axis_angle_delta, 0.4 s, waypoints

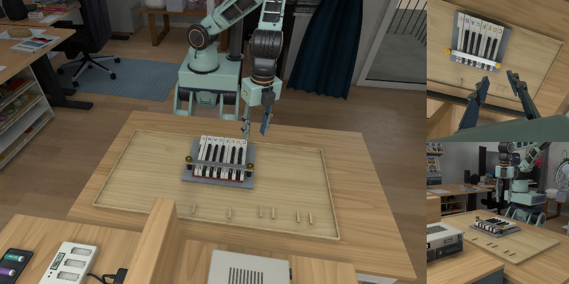R 500 247 232, 0 0 -100, -52 86 1, 50. Base. Camera 1160 209 779, -73 -10 -68, -15 99 0

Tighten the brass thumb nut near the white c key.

done
